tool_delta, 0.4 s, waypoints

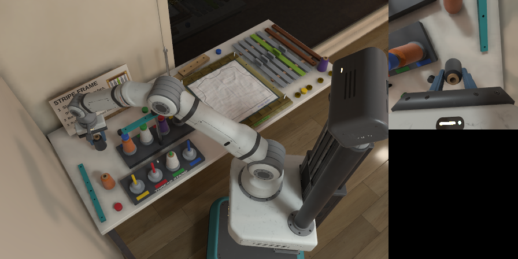R -435 1104 734, 0 100 1, -93 0 -37, 41. Base. Camera 1998, -3 82 57, 100 4 0

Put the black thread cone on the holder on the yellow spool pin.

R627469427500501494490
